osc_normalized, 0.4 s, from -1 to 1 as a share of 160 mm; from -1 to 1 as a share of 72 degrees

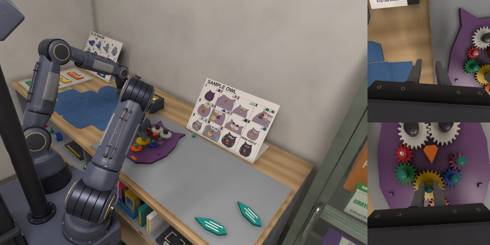R 493 80 60, 21 0 -98, 1 -100 0, 17. L 562 266 112, 21 -4 -98, -17 -99 0, 29. Base. Camera -141 -694 799, 65 53 -55, 67 -74 7

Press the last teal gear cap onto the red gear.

[-0.002, 0.000, 0.012, 0.000, 0.000, 0.000, 0.42, 0.000, 0.000, 0.000, 0.000, 0.000, 0.000, 0.47, 0.000, 0.000, 0.000]
